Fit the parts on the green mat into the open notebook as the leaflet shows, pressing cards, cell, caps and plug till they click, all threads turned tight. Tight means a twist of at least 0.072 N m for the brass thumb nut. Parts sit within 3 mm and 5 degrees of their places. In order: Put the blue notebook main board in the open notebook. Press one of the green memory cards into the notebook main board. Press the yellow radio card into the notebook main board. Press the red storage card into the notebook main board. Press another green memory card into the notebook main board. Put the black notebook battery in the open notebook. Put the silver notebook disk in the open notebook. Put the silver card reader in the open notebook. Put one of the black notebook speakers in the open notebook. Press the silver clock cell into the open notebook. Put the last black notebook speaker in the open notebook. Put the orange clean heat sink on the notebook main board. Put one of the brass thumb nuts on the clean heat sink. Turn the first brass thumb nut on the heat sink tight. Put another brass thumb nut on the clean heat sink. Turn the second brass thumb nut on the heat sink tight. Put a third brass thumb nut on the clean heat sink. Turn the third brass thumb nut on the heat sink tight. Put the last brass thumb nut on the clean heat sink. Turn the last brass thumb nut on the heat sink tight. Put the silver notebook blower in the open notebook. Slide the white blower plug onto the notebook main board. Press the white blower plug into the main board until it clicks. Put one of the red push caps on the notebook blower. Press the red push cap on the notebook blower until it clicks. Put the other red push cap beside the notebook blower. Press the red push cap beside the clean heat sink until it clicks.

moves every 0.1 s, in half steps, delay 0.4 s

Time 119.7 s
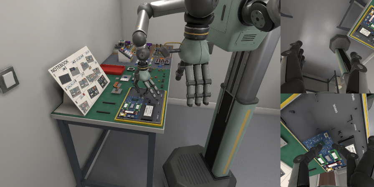C532 R502637484498600497580499440023t500478645i523602629m500519646r477602629e510533555 L538566368500600501483499598126t500576645i523426647m500426647r477426647e600484333

R468498584500534498500t500501500i500501499m500499500
R470498583502534498500t500505498i500502498m500494498r500497503
R470498583502536500500t500499501i500505496m500502501r500500499e522490538
R470498583500536500500t500503499i500503498m500495499r500499501e524486540
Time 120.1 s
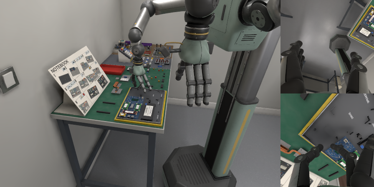C532 R495637503497600498560500420012t500482644i523599632m500512644r477601630e516532569 L538566368500600501483499598126t500576645i523426647m500426647r477426647e600484333

R468498586500536500500t500498502i500504496m500506503r500502498
R468498584500536498500t500499501i500503497
R468498582502536498500
R470500583502536500500r500503498
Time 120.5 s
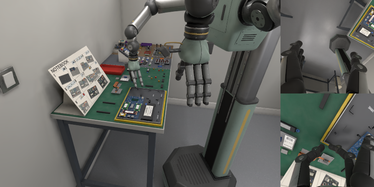C532 R487637521498600499536500407009t500484644i523599633m500511645r477600631e522529580 L538566368500600501483499598126t500576645i523426647m500426647r477426647e600484333

R470500583500536500500m500501500r500503497
R472502579500534500500
R475510571500532500500
R481522550500524500500
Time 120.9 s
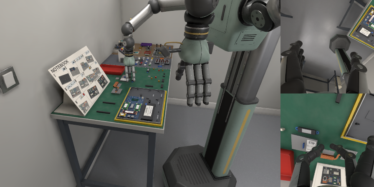C532 R480637539499600500509500400015t500483645i523602629m500515647r477599632e527529586 L538566368500600501483499598126t500576645i523426647m500426647r477426647e600484333

R490532525
R499530508
R502514502
hold
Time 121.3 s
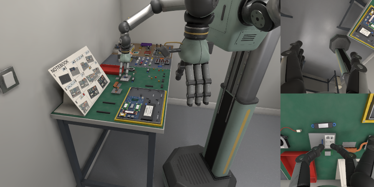C532 R473639556500600500483500401015t500483645i523602629m500516647r477602629e529530588 L538566368500600501483499598126t500576645i523426647m500426647r477426647e600484333

hold
hold
hold
R500498498
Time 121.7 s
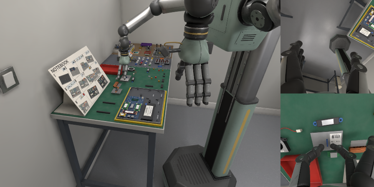C532 R472644558500600500481500402015t500483645i523602629m500516647r477603629e529532587 L537566368500600501483499598126t500576645i523426647m500426647r477426647e600484333

hold
hold
hold
hold
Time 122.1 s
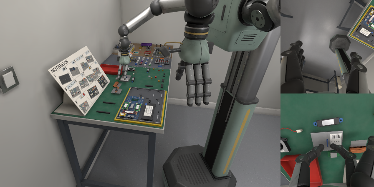C532 R472644558500600500481500402015t500483645i523602629m500516647r477603629e528532587 L538566368500600501483499598126t500576645i523426647m500426647r477426647e600484333

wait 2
R504510500500502498500
R504520498
R502520498e491506487
R502514500
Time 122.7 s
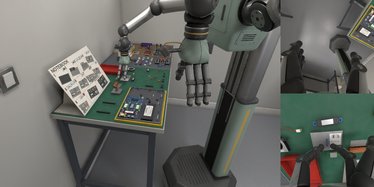C532 R472644558500600500481500402015t500483645i523602629m500516647r477603629e528532587 L538566368500600501483499598126t500576645i523426647m500426647r477426647e600484333

R502506500
hold
Rt500501500m500498500
Rt500505500m500495500
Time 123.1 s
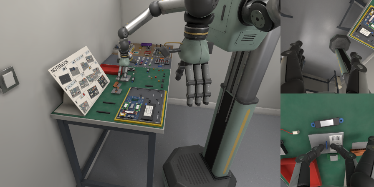C532 R472648557501600500481500402015t500483645i523602629m500516647r477603629e527534585 L537566368500600501483499598126t500576645i523426647m500426647r477426647e600484333

hold
Rt500505500m500495500
Rt500505500m500495500
Rt500505500m500495500
Rt500505500m500495500
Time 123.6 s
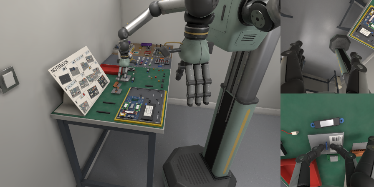C532 R472648557501600500481500402011t500485645i523602629m500513647r477603629e527534585 L538566368500600501483499598126t500576645i523426647m500426647r477426647e600484333

Rt500501500m500498499
Rt500504498i500498502m500491496r500498502
Rt500509495i500494505m500485492r500495505
Rt500512494m500480490r500494505
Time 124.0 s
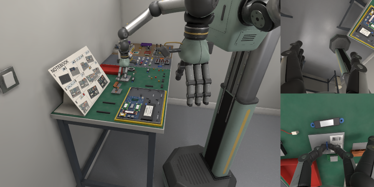C532 R472648557501600500481500402002t500489645i523602629m500509647r477603629e527534585 L538566368500600501483499598126t500576645i523426647m500426647r477426647e600484333

Ri500494505m500481490r500494505
Ri500494505r500494505
Rt500512495i500493505r500494505
Ri500493505r500493505
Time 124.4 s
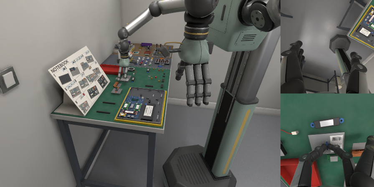C532 R472648557501600500481500402000t500491644i523598633m500507646r477599632e527534585 L538566368500600501483499598126t500576645i523426647m500426647r477426647e600484333

R502496502i500493504
R502486502i500493504
R502474500i500494504r500497502
R504454496i500494503r500496502
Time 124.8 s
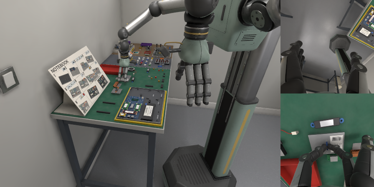C532 R472648557501600500481500402000t500491644i523591638m500507646r477592638e527534585 L538566368500600501483499598126t500576645i523426647m500426647r477426647e600484333

R509442489
R530454463i500498501
R554476436i500497501r500496502
R563490421
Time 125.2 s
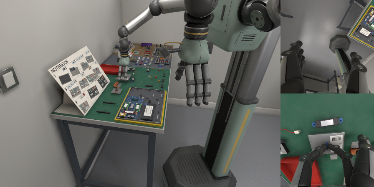C532 R472643557501600500481500402000t500491645i523584643m500507646r477587641e528532587 L537566368500600501483499598126t500576645i523426647m500426647r477426647e600484333

R564496419r500496502e491500491
R568500417
R566498417i500499500r500497501
R566498419
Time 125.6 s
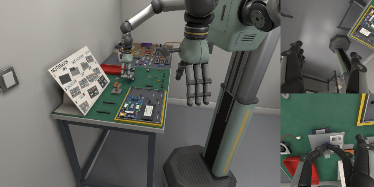C532 R482637546500600500481500402000t500491645i523579645m500507646r477583643e530530589 L538566368500600501483499598126t500576645i523426647m500426647r477426647e600484333

R568498419r500497501
R566498419500498498500
R566500419
R566500419e464514443
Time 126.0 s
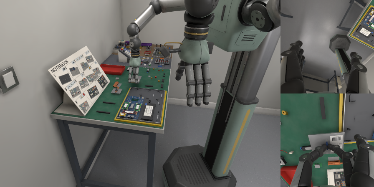C532 R497637527501600500480500402000t500491645i523578645m500507646r477579644e527532586 L538566368500600501483499598126t500576645i523426647m500426647r477426647e600484333

R564500419e464514437
R559500426e461502428
R556506434e465502431
R538518456
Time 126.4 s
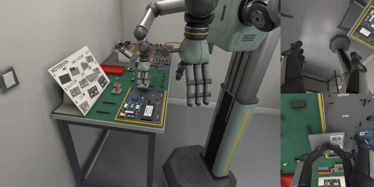C532 R511637509502600500481500402000t500491645i523578645m500507646r477578645e520536575 L538566368500600501483499598126t500576645i523426647m500426647r477426647e600484333

R520530482
R508522497
hold
hold
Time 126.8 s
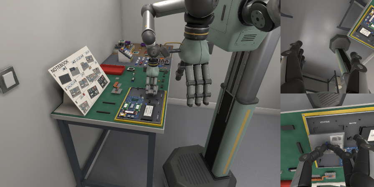C532 R522639495501600500481500402000t500491645i523578645m500507646r477578645e514538562 L538566368500600501483499598126t500576645i523426647m500426647r477426647e600484333

hold
hold
hold
hold
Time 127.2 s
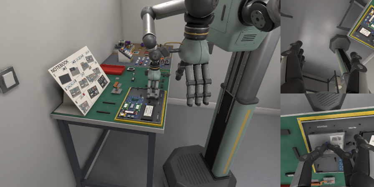C532 R523642494502600500481500402000t500491645i523578645m500507646r477578645e514540561 L538566368500600501483499598126t500576645i523426647m500426647r477426647e600484333

hold
hold
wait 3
R502506504500500502500
R503512506500500504500
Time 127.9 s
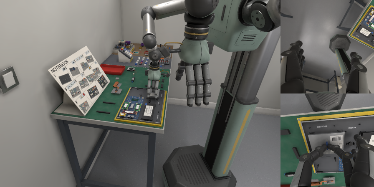C532 R523642494502600500481500402000t500491645i523578645m500507646r477578645e514540561 L538566368500600501483499598126t500576645i523426647m500426647r477426647e600484333

R502512504
R500508502
R500506502
R502506502
R502504502
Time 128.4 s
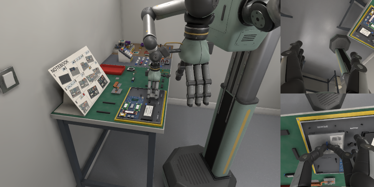C532 R523644495500600500481500402000t500491645i523578645m500507646r477578645e514541561 L538566368500600501483499598126t500576645i523426647m500426647r477426647e600484333

hold
hold
hold
hold
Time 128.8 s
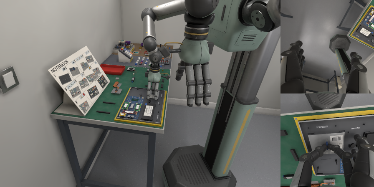C532 R523646495500600500481500402000t500491645i523578645m500507646r477578645e514542561 L538566368500600501483499598126t500576645i523426647m500426647r477426647e600484333

hold
Rt500506497m500490496
Rt500501500m500499500
Rt500499500m500501500
Rt500499500
Rm500500499
Rt500499500i500502499m500501500r500502499
Rt500495500i500503499m500505500r500503499
Rt500494500i500514493m500506500r500513493
Rt500493500i500517491m500504500r500516490
Rt500494500i500516490r500516490
R502492502i500511492r500513491
R502480502r500509493
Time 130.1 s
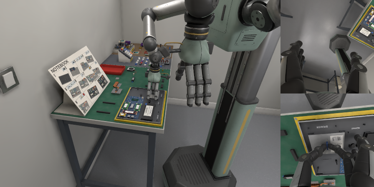C532 R523645495500600500481500402006t500488645i523580644m500511647r477580644e514542561 L538566368500600501483499598126t500576645i523426647m500426647r477426647e600484333

R500472502t500501500i500507494
R500468502t500503500i500504497r500503497
R485472516t500498500i500504496m500505500
R458476542t500494500m500509500
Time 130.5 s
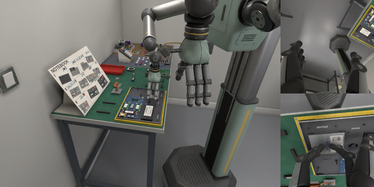C532 R523644495500600500481500402014t500482645i523597634m500514647r477598633e514541561 L538566368500600501483499598126t500576645i523426647m500426647r477426647e600484333

R436484565t500493500
R427492574
R421498576t500497500e523474550
R423498574e520478538
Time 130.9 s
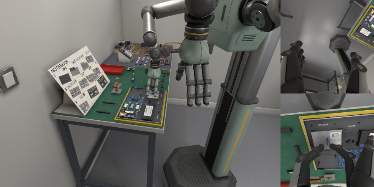C532 R520638497500600500481500402016t500482645i523601631m500516647r477602629e515537566 L538566368500600501483499598126t500576645i523426647m500426647r477426647e600484333

R425498574e517482530
R423498574e514484525
R423498574e510490515
R425498572e503492506
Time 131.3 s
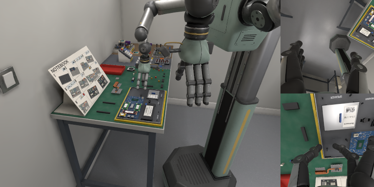C532 R503637513500600500481500402029t500476645i523602629m500523647r477602629e521531577 L538566368500600501483499598126t500576645i523426647m500426647r477426647e600484333

R423498574e500492502
R425498574e495498494
R425498574e489498487
R425500572e486498479
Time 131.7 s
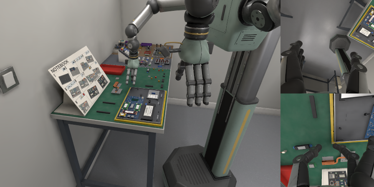C532 R486637529500600500481500402029t500476645i523602629m500523647r477602629e523528582 L538566368500600501483499598126t500576645i523426647m500426647r477426647e600484333

R432504565
R443512554
R464526538
R482536520
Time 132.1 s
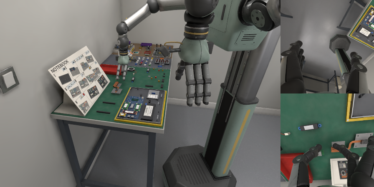C532 R468637545500600500481500402029t500476645i523602629m500523647r477602629e521528580 L538566368500600501483499598126t500576645i523426647m500426647r477426647e600484333

R495532507
R500512500
hold
hold
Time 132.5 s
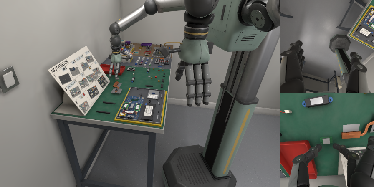C532 R457642556500600500481500402029t500476645i523602629m500523647r477602629e518532573 L537566368500600501483499598126t500576645i523426647m500426647r477426647e600484333

hold
hold
hold
R504498498
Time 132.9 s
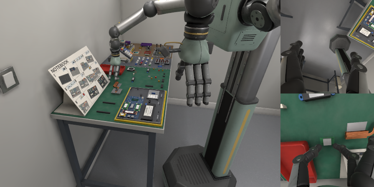C532 R456645556500600500482500402029t500476645i523602629m500523647r477602629e518533573 L538566368500600501483499598126t500576645i523426647m500426647r477426647e600484333

hold
hold
hold
hold
hold
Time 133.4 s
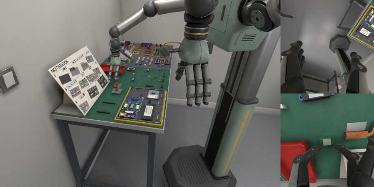C532 R456645556500600500481500402029t500476645i523602629m500523647r477602629e518533573 L538566368500600501483499598126t500576645i523426647m500426647r477426647e600484333

hold
R502510500498500500500
R502520500
R504520500
R502512500
R502504500
hold
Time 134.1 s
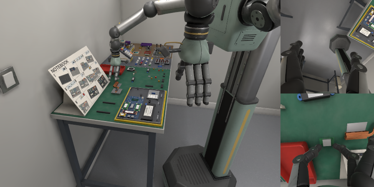C532 R456647555500600499481499402029t500476645i523602629m500523647r477602629e518534572 L538566368500600501483499598126t500576645i523426647m500426647r477426647e600484333

Rt500502500m500498500
R502498502t500505500m500495500
hold
Rt500505500m500495500
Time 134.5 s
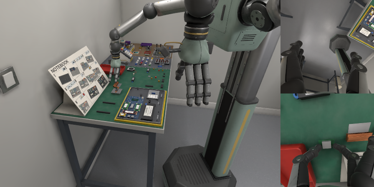C532 R457649555500600499481499402029t500476645i523602629m500523647r477602629e518535571 L538566368500600501483499598126t500576645i523426647m500426647r477426647e600484333

Rt500505500m500495500
Rt500505500m500495500
Rt500505500m500495500
Rt500505500m500499500
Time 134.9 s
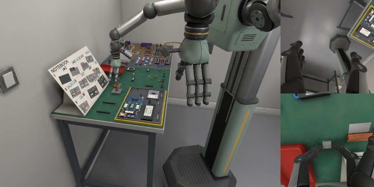C532 R456649555500600499481499402021t500480645i523602629m500518647r477602629e518535571 L538566368500600501483499598126t500576645i523426647m500426647r477426647e600484333

Rt500505500
Rt500505500m500501500
Rt500505500
Rt500505500
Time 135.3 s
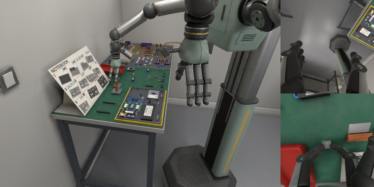C532 R456649555500600499481499402012t500485645i523602629m500514647r477602629e518535571 L538566368500600501483499598126t500576645i523426647m500426647r477426647e600484333

Rt500501500m500498500
Rt500503498i500498502m500493497r500498502
Rt500504498i500495504m500492497r500496504
Rt500504498i500494505r500494505
Ri500494505r500494505
Ri500494505r500494505
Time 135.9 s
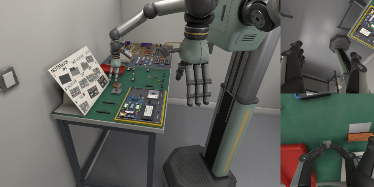C532 R457649556500600500481500402008t500489645i523602629m500515647r477602629e518535571 L538566368500600501483499598126t500576645i523426647m500426647r477426647e600484333

Ri500493505r500494505
Rt500505498i500493505m500491497r500494504
Rt500508496i500493504m500487495r500497502
R502498498i500493504r500498501
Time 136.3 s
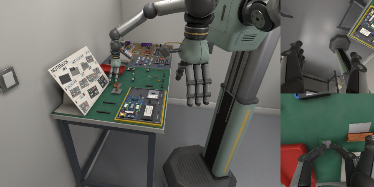C532 R457649556500600500481500402008t500488645i523596634m500514647r477596634e518535571 L538566368500600501483499598126t500576645i523426647m500426647r477426647e600484333

R502490498i500493504r500495503
R502478500i500493504r500494504
R502470502i500493503r500494504
R504468500
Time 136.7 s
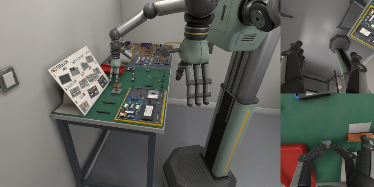C532 R457649556500600500481500402008t500488645i523588640m500514647r477591639e518535571 L538566368500600501483499598126t500576645i523426647m500426647r477426647e600484333

R506468499
R507468493
R527472471
R549476447e506482518
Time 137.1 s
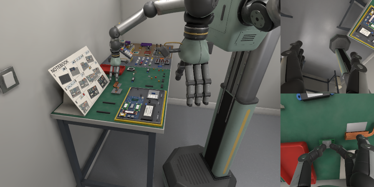C532 R456644555500600499481499402008t500488645i523580644m500514647r477585642e518532574 L538566368500600501483499598126t500576645i523426647m500426647r477426647e600484333

R562484432
R567494427
R569498425
R567498425
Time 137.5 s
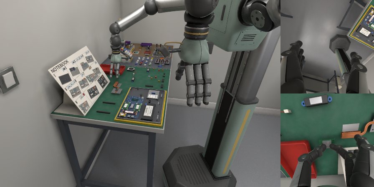C532 R460638551500600499481499402008t500488645i523578644m500514647r477584643e520528578 L537566368500600501483499598126t500576645i523426647m500426647r477426647e600484333

R569500423
R567500423e488508481
R567500425e483508474
R567498427e483510472
